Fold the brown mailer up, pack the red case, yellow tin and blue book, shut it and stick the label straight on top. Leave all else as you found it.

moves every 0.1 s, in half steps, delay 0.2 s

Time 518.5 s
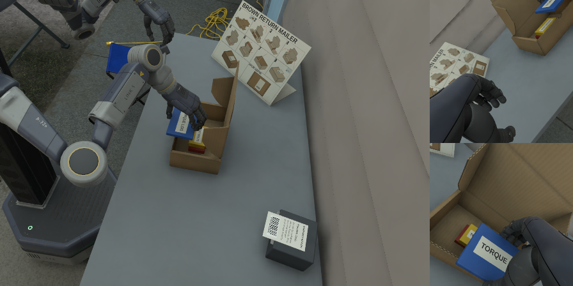C550 R507678411499600500599501488075t516502624i521592626m504592625r487592621l473587610e453650343 L475674502513599494411514543040t515481624i521426626m504425625r488425622l472423609e396684525

R536534513
R519546505500500498500
R508542501
R504534499t499519499r501495500
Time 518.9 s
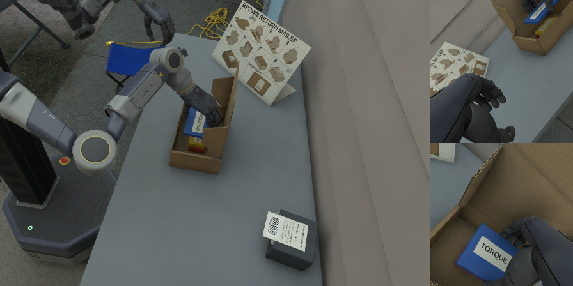C550 R518683416499600500599501488075t516502624i521592626m504592625r487592621l473587610e456649350 L475674502513599494411514543040t515481624i521426626m504425625r488425622l472423609e396684525

R500532498e494512499
R498534498e494512497
R498532498e494514499
R496530497e494514501
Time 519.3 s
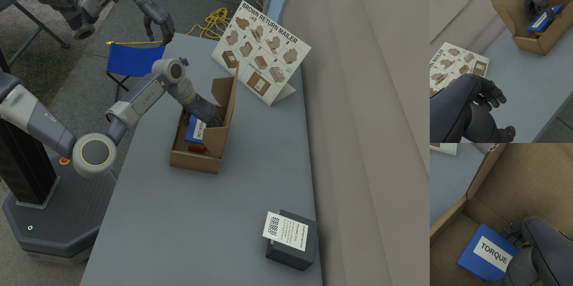C550 R519691416500600500599500488075t516502624i521592626m504592625r488592621l473587610e455653351 L475674502513599494411514543040t515481624i521426626m504425625r488425622l472423609e396684525

R498516498
R498504498
hold
hold
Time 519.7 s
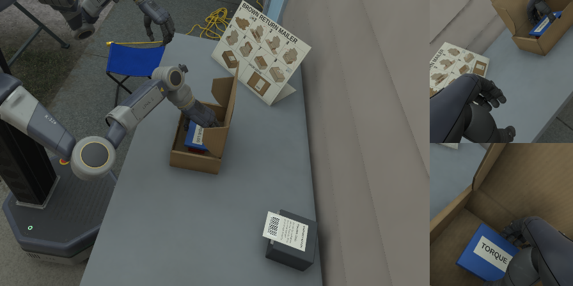C550 R519697416500600500599500488075t516502624i521592626m504592625r488592621l473587610e454655351 L475674502513599494411514543040t515481624i521426626m504425625r488425622l472423609e396684525

hold
hold
hold
R496500497
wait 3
Rt499510500i500495500m500497500r500498500l500501500
Rt500499500i500499500m500499500r500499500l500499500
Rt500499500i500502500m500502500r500502500l500501500
Rt500498500i500503500m500503500r500503500l500503499
Rt500497500i500504500m500505500r500505500l500504499
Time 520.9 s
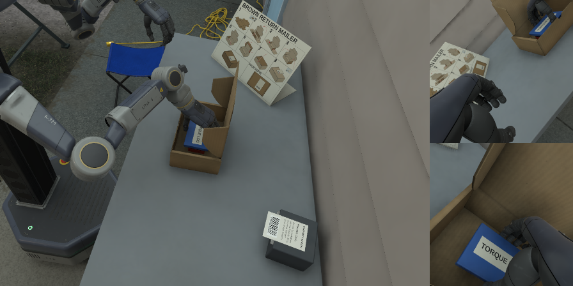C550 R519697416500600500599500488077t516500624i521592625m504592625r488592621l473587610e454656350 L475674502513599494411514543040t515481624i521426626m504425625r488425622l472423609e396684525

Rt500492500i500507500m500507500r500508500l499509496
Rt500494500i500505500m500505500l499509496
Rr500504500
Rt499500500
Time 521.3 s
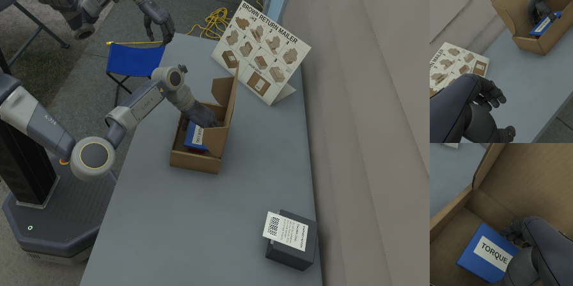C550 R519697416500600500599500488090t516494624i521599625m504599625r487599621l473593608e454656350 L475674502513599494411514543040t515481624i521426626m504425625r488425622l472423609e396684525

Rl499505498
hold
hold
hold
hold
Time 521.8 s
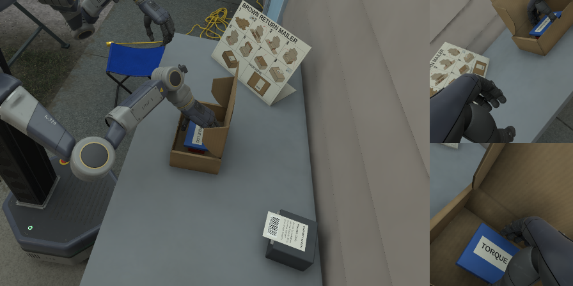C550 R519697416500600500599500488092t515493624i521600625m504600625r487601621l472598606e454656350 L475674502513599494411514543040t515481624i521426626m504425625r488425622l472423609e396684525

R498490498
R498472498
R498464500
R496466499
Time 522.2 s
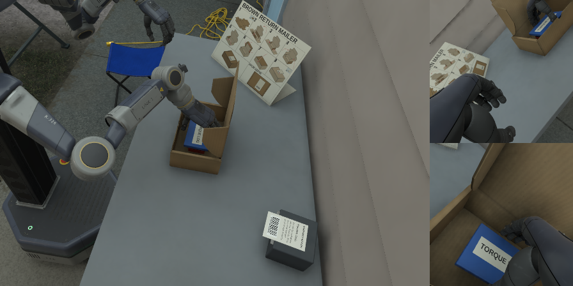C550 R519695416500600500599500488092t515493624i521600625m504600625r487601621l472600605e454655350 L475674502513599494411514543040t515481624i521426626m504425625r488425622l472423609e396684525

R494468497
R492464497
R489454496500500498500e507476493
R485442493501500496500
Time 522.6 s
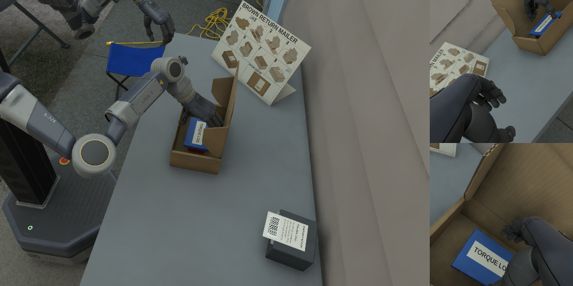C550 R518688416500600500599500488092t515493624i521600625m504600625r487601621l472600605e455653350 L475674502513599494411514543040t515481624i521426626m504425625r488425622l472423609e396684525

R483438495500498490500
R482444497500496480500
R485450495499494471500
R487456494498494467500
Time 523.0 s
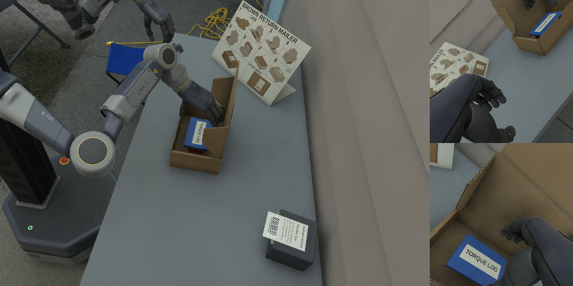C550 R516676415506600500599494489092t515493624i521600625m504600625r487601621l472600605e456648348 L475674502513599494411514543040t515481624i521426626m504425625r488425622l472423609e396684525

R487458496498494465500e490494474
R486458498500494465500e490492476
R486456498500494465500
R487458496498494467500
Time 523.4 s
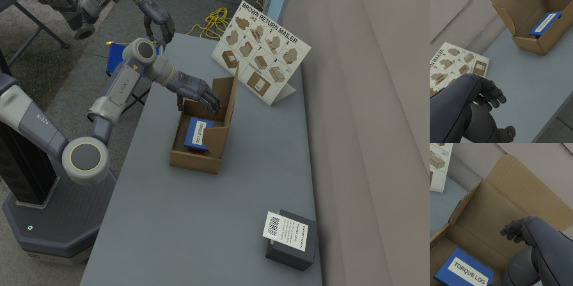C550 R514666414531595500595469494092t515493624i521600625m504600625r487601621l472600605e454647343 L475674502513599494411514543040t515481624i521426626m504425625r488425622l472423609e396684525

R487458496498492467500
R487458496500492465500
R487460496500494465500e487498479
R487460496498494467500
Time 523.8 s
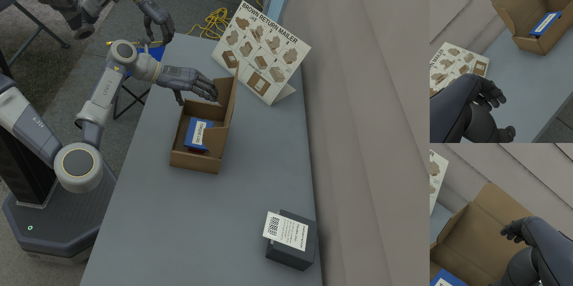C550 R513656414554584501584446499092t515493624i521600625m504600625r487601621l472600605e452647338 L475674502513599494411514543040t515481624i521426626m504425625r488425622l472423609e396684525

R488464498499494471500
R490472498500496478500
R494482497499498484500
R496492497
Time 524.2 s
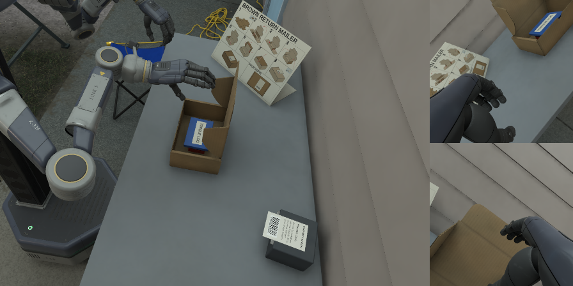C550 R511648413572569503569428503092t515493624i521600625m504600625r487601621l472600605e449647334 L475674502513599494411514543040t515481624i521426626m504425625r488425622l472423609e396684525

hold
R498498500
hold
Ri500502499
Rt500492498i500510496m500506498r500502499
Rt500482493i500518491m500514495r500510496l500505497
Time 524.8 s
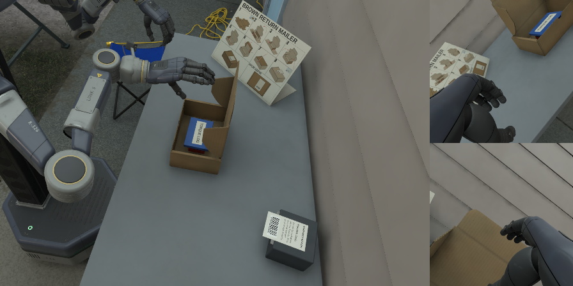C550 R511646413575566503566425503092t515493624i521600625m504600625r487601621l472600605e448647333 L475674502513599494411514543040t515481624i521426626m504425625r488425622l472423609e396684525

Rt501475486i500524485m500524488r500517493l499514491
Rt500479486i499517489m500524486r500525486l498521483
Rt500487489i500513490l497521481
Rm500508494
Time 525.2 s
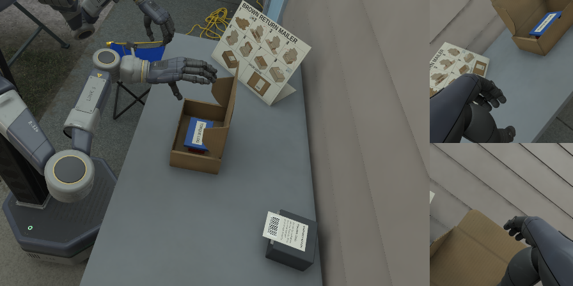C550 R511646413575566503566425503096t515482620i521613620m504609622r487607619l472602604e448647333 L475674502513599494411514543040t515481624i521426626m504425625r488425622l472423609e396684525

Rt500497496m500503497r500505495
hold
R507498497r500502498 L500498498
R523494494e501488494 L505496495
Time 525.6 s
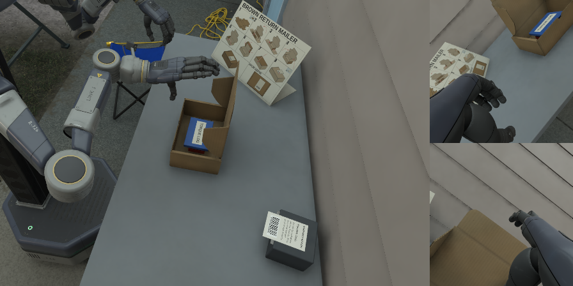C550 R511646413575566503566425503096t515464607i521629608m504630609r487629606l469624584e448647333 L475674502513599494411514543040t515481624i521426626m504425625r488425622l472423609e396684525

R545490490500498500500e499484492 L507494493500498502500
R563486489e503484496 L510492492
R569488490e506486501 L512490490502498500500
R560490492e507488505 L514488488502496502500
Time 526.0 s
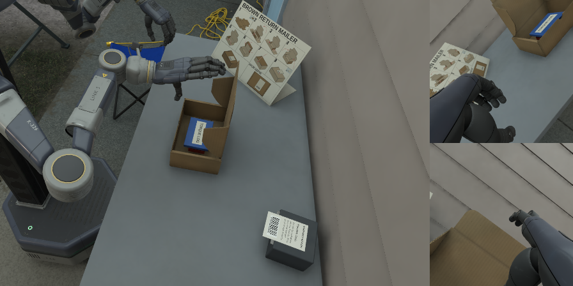C550 R516645412575566504566425504096t515463606i521629607m504630608r487631604l469625584e448645332 L476674502512599494411513543040t515481624i521426626m504425625r488425622l472423609e397683526

R550498493e506496509 L517488487
R540512493e503504507 L519486485502496502500
R532524493e501512506 L521486483502496502500
R525530494e499516506 L522486482500496502500
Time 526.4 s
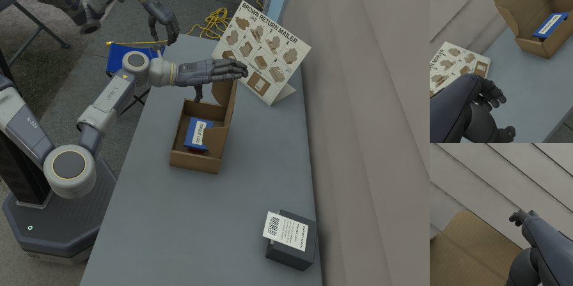C550 R530643411575566504566425504096t515463606i521629607m504630608r487631604l469625584e450643333 L480672499510599495410512541040t515481624i521426626m504425625r488425622l472423609e402680530

R515534497e497520506 L522484482500496502500
R502534498e495518503 L524484482502496502500
R490526500 L524484482502494502500
R480518500 L522484482502494502500
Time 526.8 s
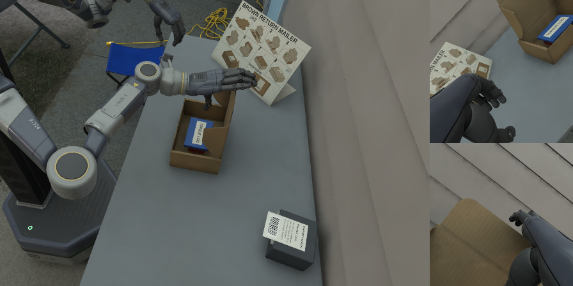C550 R536650410575566504566425504096t515463606i521629607m504630608r487631604l469625584e449646334 L485669496508600496408509539040t515481624i521426626m504425625r488425622l472423609e410675534

R471512501 L521484483502496502500
R469510503 L523484484499496504500
R469512503 L524484482499496504500
R469512503 L524486482502496502500
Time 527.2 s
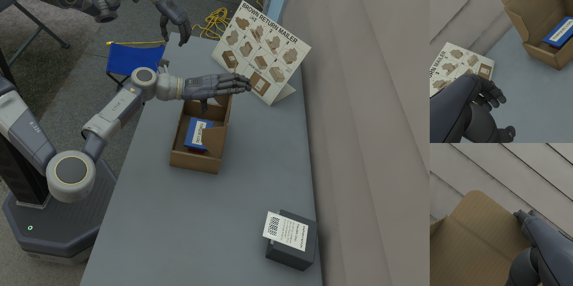C550 R533654410576565504565424504096t515463606i521630607m504630608r487631604l469626582e448649334 L490665492506600497407507535040t515481624i521426626m504425625r488425622l472423609e419670537

R469514503l501498503e492510497 L524486482502496502500
R469516503e492510497 L526484482502496502500
R471518501l501497504e492512499 L526484482502496502500
R473522501i499500500e492516499 L524486482502496502500
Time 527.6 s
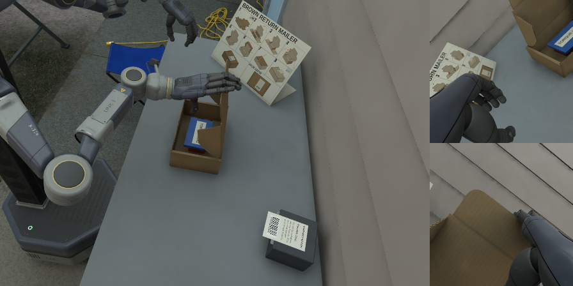C550 R527655411576565504565424505096t515463606i521630607m504630608r487631604l469627581e446651333 L495663489504600498406504533040t515481624i521426626m504425625r488425622l472423609e427665537

R475526502i499499500e490518498 L524486482502496502500
R477530502l501496505e490518500 L524484482500496502500
R480534500e490518500 L526484482499496504500
R484538501503500505500i500498502e490520500 L526486482501496504500
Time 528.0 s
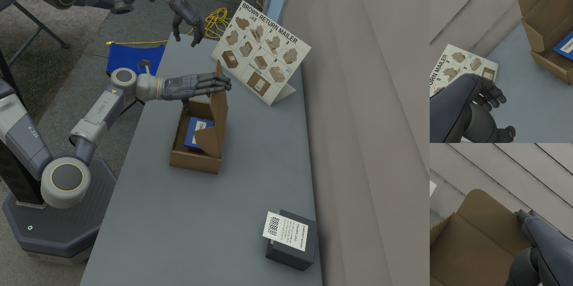C550 R520657412576564503564424505096t515463606i521631606m504630608r487631604l469627580e445654332 L501659485501600499404501529040t515481624i521426626m504425625r488425622l472423609e436659537

R484540501e488520500 L526486480502494502500
R484544499e486520500 L528486481502494502500
R484542499i501497503l501495507e488518500 L527486483502496502500
R482532501i501497502l501494507 L524486482502496502500
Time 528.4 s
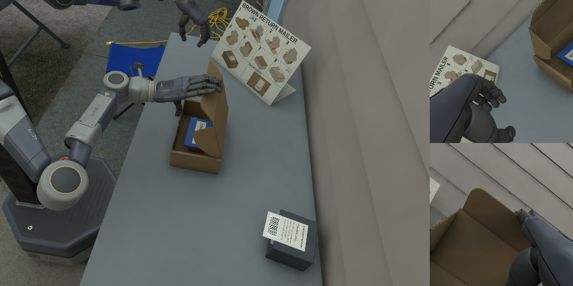C550 R515661413577564503564423505096t515463606i520631605m504630608r487631604l469627580e443657332 L506656481499600499403499526040t515481624i521426626m504425625r488425622l472423609e443654535

R479526502l501495506 L521484483500496502500
R477526502502500500500i500501499l500497504 L521482483500496502500
R482530501502500498500l500499501 L522484482502496502500
R490534500501500494500 L524484482502496502500
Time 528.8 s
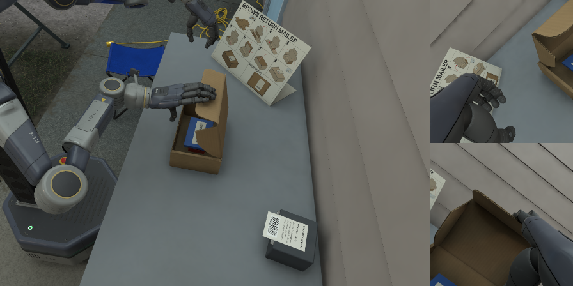C550 R512668413576565503565424504096t515463606i521629607m504630608r487631604l470622587e441660332 L512653478496600500403496523040t515481624i521426626m504425625r488425622l472423609e450649532

R498518500l500499500 L524486482501496504500
R504488499502498502500i499498502m500497502l499503497 L526486482501496504500
R506466499501498506500i499497502l499505495e515478497 L524486482502496502500e522472482
R504456499501500508500l499504495e518474499 L523484484502494502500
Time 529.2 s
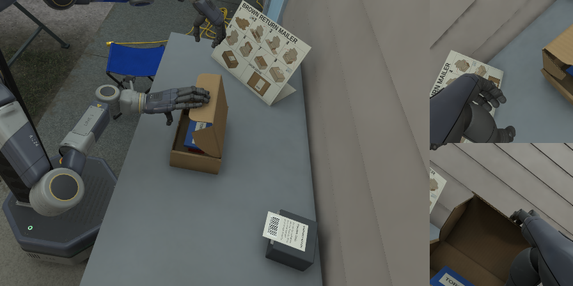C550 R509673413579562503561421504096t515463606i521631606m504633607r487631604l471620590e438664333 L518650474493600501402493520040t515481624i521426626m504425625r488425622l472423609e456643528

R502458498i500499500e516476501 L521484483
R502466498500500502500i500501500m500501500 L519486483500496502500
R504470499500500502500 L519486485500496502500
R506470499i501501500l500501499 L519486487502496502500
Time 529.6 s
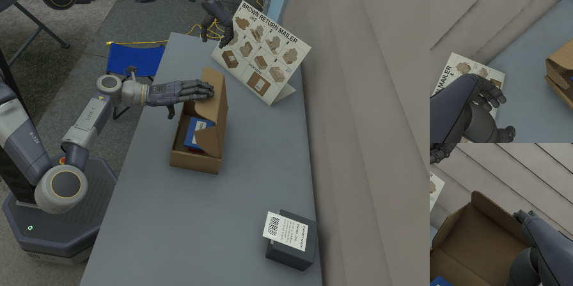C550 R511665413576565504565424504096t515463606i521629607m504630609r487631604l470624584e441659332 L523647470491600501402491516040t515481624i521426626m504425625r488425622l472423609e460638523

R509458497 L514488488
R513442496e518468499 L512492490500498500500
R515438497e520464502 L510492492500498500500
R513444498e518466503 L509492494500498500500
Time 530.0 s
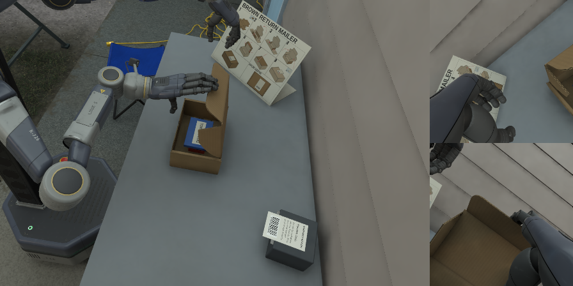C550 R512659413575566504566425504096t515463606i521630607m504631608r487631604l469625583e443656332 L527644468489599501402489514040t515481624i521426626m504425625r488425622l472423609e464634519

R509460497e510480502 L505494495500498500500
R502482498e504492501
hold
hold
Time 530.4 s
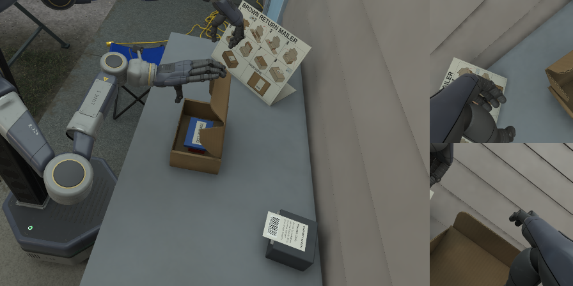C550 R516646412575566504566425504096t515463606i522630607m504631608r487631604l469625583e447649333 L530643466488599501401488512040t515481624i521426626m504425625r488425622l472423609e466632517

hold
R497500485507500505500t500504504i500494504m500495504r500496504l501496505
R497502471514498513500t500512510i500487511m500487510r500488510l503490511
R498504457518498522500t500512510i499487510m500487510l502490511
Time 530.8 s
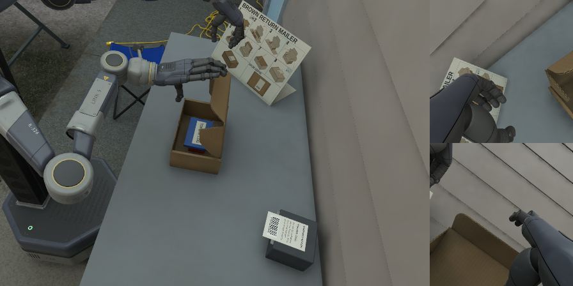C550 R516646412575566504566425503096t515463606i522630607m504631609r487631604l469625583e447649333 L530643466488599501401488512040t515481624i521426626m504425625r488425622l472423609e466632517

R495506448522496526500t500510507i500488509m500487509r500488509l501489510e459502456
R494506444524496527500t500507504i500485509m500487508r500488508l500488509e454500453
R494506442524498527500i500487507m500488506r500488507l500489508e453500455
R496506442526498527500t500504502i500485505m500488504r500488505l501490507e452498459
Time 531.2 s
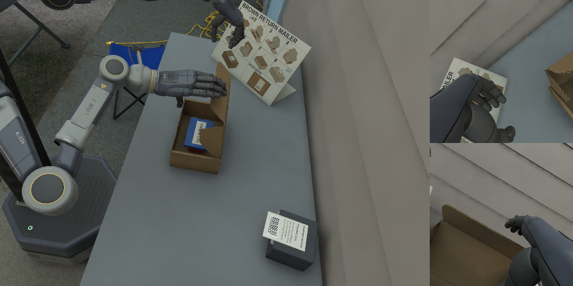C550 R515648403563576516578437495096t515476616i521615619m504616620r487617615l472613596e440650325 L530643466488599501401488512040t515481624i521426626m504425625r488425622l472423609e466632517

R496506442526496527500t500504502i500486502m500488501r500488502l501491505
R496508444523496529500t500506504i500490500m500488501r500490501l500493504
R494508444523496529500t500508504i500499499m500487500r500487500l500495503 L498498498
R496508444526498527500t500509504i500509499m500495500r500494500l500498501 L499494486
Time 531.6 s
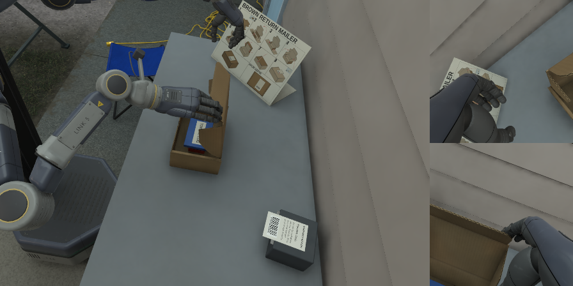C550 R514649393548582531588454487096t515481619i521598627m504602625r487604621l472601604e430650316 L530643466488599501401488512040t515481624i521426626m504425625r488425622l472423609e466632517

R496510444526498527500t500513503m500495500r500495500l500498501 L497488471
R496510444525496529500r500497500l500498501 L496480453
R496510444525496529500t500511501e476498488 L496474440500500498500
R498516443524494525500t500503501i500497501r500499500l500497501e479504492 L496472432
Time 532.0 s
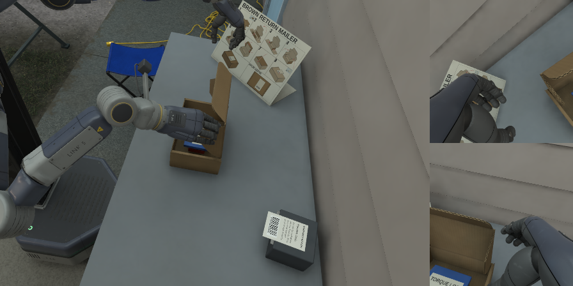C550 R512652381530583547595476483091t515491624i521603625m504592625r487593621l472597606e421651311 L530642463488599501401488512040t515481624i521426626m504425625r488425622l472423609e467631515

R502522443523488518500t500513501i499491502m500496499r500499500l500497501 L496472430500500498500
R508536455518480503500t500502499i500494500m499500500l500497501 L496472430499500496500
R517546471510474488500t500499499i500491499m500501500 L496470430e515468452
R522550482504474478500t500498499i500493499 L496470430
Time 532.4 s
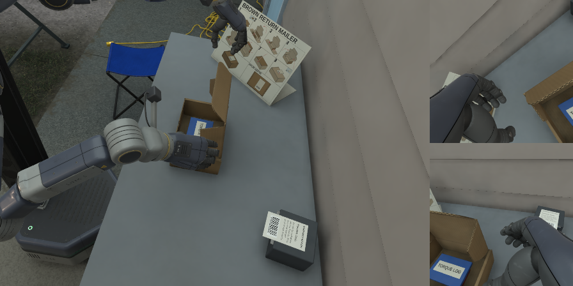C550 R512656368510576565599498488074t515504626i521598627m504588625r487591621l472593608e416652310 L530635447490599501401490512040t515481624i521426626m504425625r488425622l472423609e472626505

R523550486503474474500t500508500i500499501m500498500 L496470430501500496500
R521550485503472474500t501524499i500494502m500494500 L496472432
R521550485503472474500t500502500i500498500m500499500 L496472430499500496500
R523548486503474474500t500493500m500502500 L496478430
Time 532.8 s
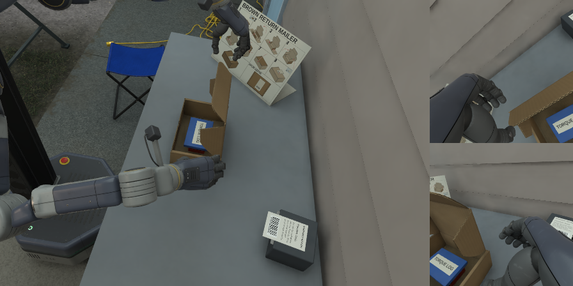C550 R517665364508571569599484505071t515504625i521591626m504589625r488590621l473592608e415664315 L530630433491600501401491512040t515481624i521426626m504425625r488425622l472423609e475619493

R523550488503474474500m500504500 L500486431
R524552492500472476500i500501499 L503500436
R528558505500470480500 L504514442e497494451
R532560534496472489500 L505524448498500498500e497502461
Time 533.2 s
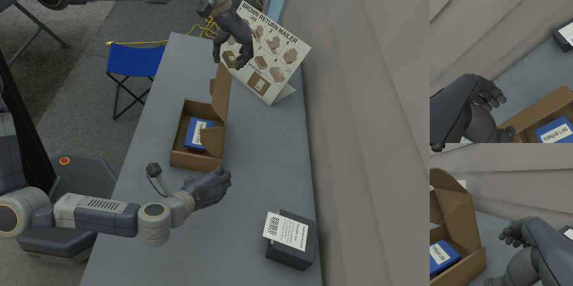C550 R522678360506568573589463526069t515505625i521589626m504589625r488590621l473592608e421669323 L530625415493600501401493512040t515481624i521426626m504425625r488425622l472423609e476614479

R533562563492476501500 L506526454
R530556570490480508500 L506524465
R523544563490484508500 L504520476
R514528547493490505500 L500516486
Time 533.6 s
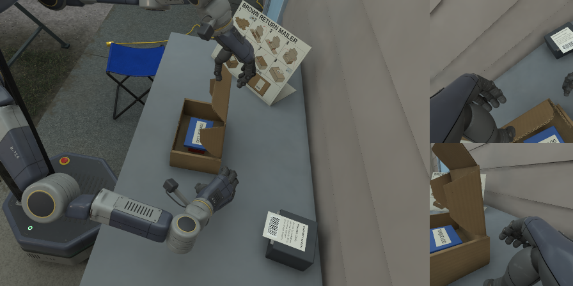C550 R529692369494569572580460545070t515504625i521589625m504589625r488590621l473592608e435666331 L532631404494600501401494512040t515481624i521426626m504425625r488425622l472423609e475613469

R504516535495496503500 L497516491
R495508530 L497520495
R490504531 L496524499
R490504531500500500500e494508499 L498526502
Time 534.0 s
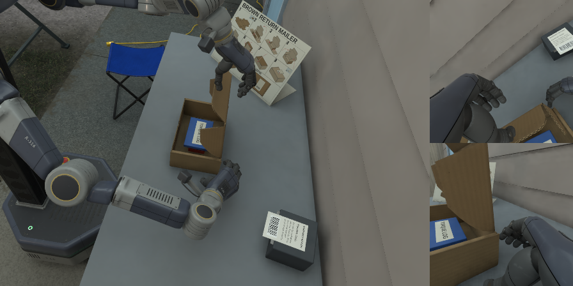C550 R532698378487572568578465551070t515504625i521589625m504589625r488590621l473592608e445662339 L532635400494600501401494512040t515481624i521426626m504425625r488425622l472423609e475615466

R490504531 L499524504
R493502519 L499516504
hold
R495498503
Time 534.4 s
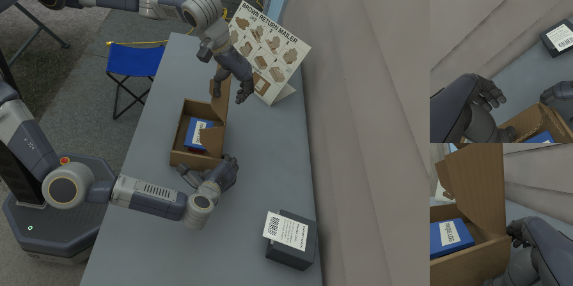C550 R531699384487572568578466552070t515504625i521590625m504589625r488590621l473592608e443664339 L532640400494600501401494512040t515480624i521426626m504425625r488425622l472423609e475619467

hold
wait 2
L497498504
R495496505i501499501 L497498506
hold
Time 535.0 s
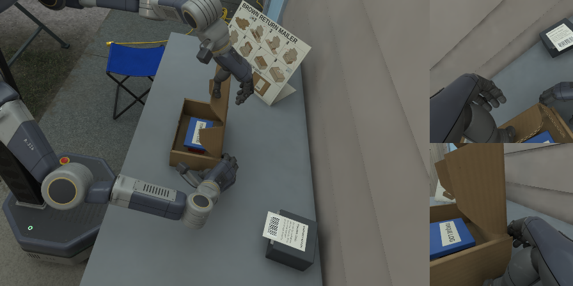C550 R531699384487572568579466551070t515504625i521590625m504589625r488590621l473592608e442665339 L532641400494600501401494512040t515480624i521426626m504425625r488425622l472423609e475619467

hold
R497498504i500498500
hold
L489502504501500496500
L473508505500500488500
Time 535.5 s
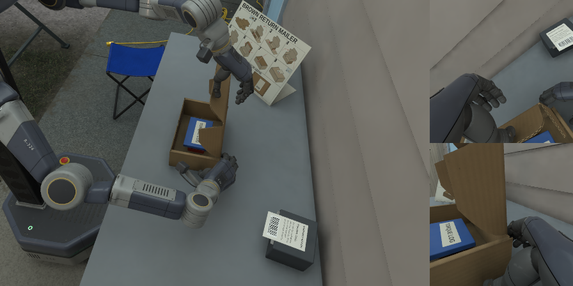C550 R530699385487572568579466551070t515504625i521590626m504589625r488590621l473592608e442665338 L532641400494600501401494512040t515480624i521426626m504425625r488425622l472423609e475619468

L458514507497500481500
L450518509496500477500e506528548
L446522509496500475500
Ri501499499 L444524508496500475500
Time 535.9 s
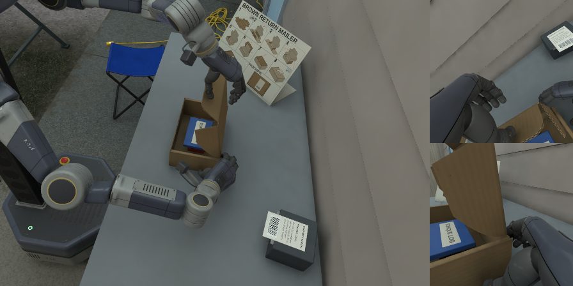C550 R530699385487572568579466551070t515504625i521589626m504589625r488590621l473592608e442665339 L527643401505600499401505512040t515480624i521426626m504425625r488425622l472423609e476623473

L448524507498500477500
Ri501500499 L454522506498500479500t499502500
L462522505499500484500
L471524505498500487500t499503501
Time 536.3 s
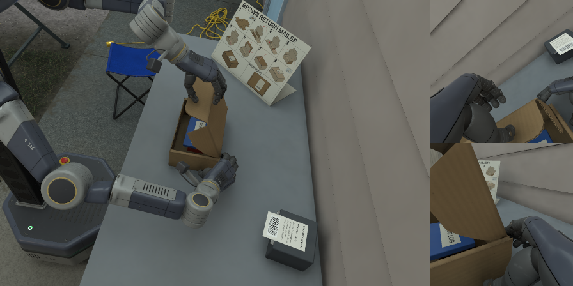C550 R530699385487572568579466551070t515504625i521588625m504589625r488590621l473592608e442665339 L516648402523597497403523512038t515479624i521426626m504425625r488425622l472423609e476629481

Ri500500501 L477528504500500488500e498516512
L479530504500500490500t499503501e498514512
L485532503499500494500
L498532502500500500500
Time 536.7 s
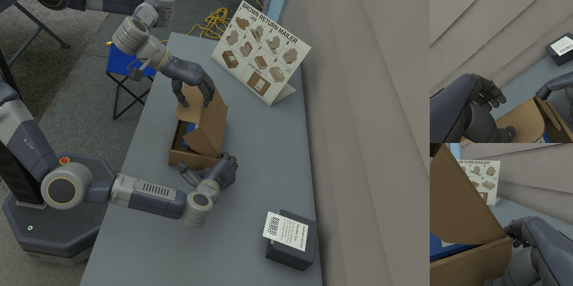C550 R530699385487572568579466551070t515504625i522589625m504589625r488590621l473592608e442665339 L511652403533594496406533511040t515481625i521426626m504425625r488425622l472423609e476634484

L508530501501500506500
L512530502502500511500t500500499
L514530500502498513500t501498499
L516530501501498514500
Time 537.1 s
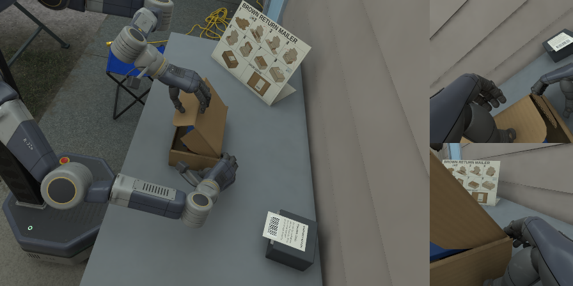C550 R530699385487572568579466551070t515504625i521589625m504589625r488590621l473592608e442665339 L510659403532595496406532512043t514484625i521426626m504425625r488425622l472423609e475637485

L516528501503500515500t501495500
L516528501503500515500t501495500e500502500
Ri499500500 L512528500502500513500t500495500
L504526501t500495500
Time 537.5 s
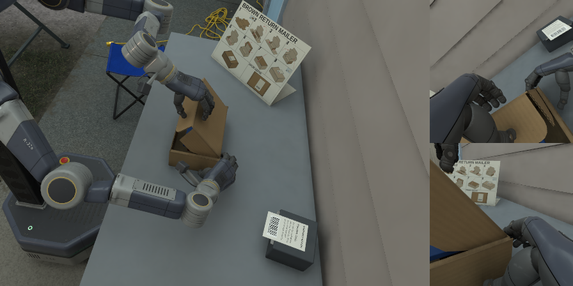C550 R530699385487572568579466551070t515504625i521589625m504589625r488590621l473592608e442665339 L512665403521598498403521512043t515484624i521426626m504425625r488425622l472423609e475639484

L495526503499500494500t501494500
Ri500499500 L487528506497500481500
L483530505497500473500t501494500
Ri501499500 L481532505497500469500t501494499
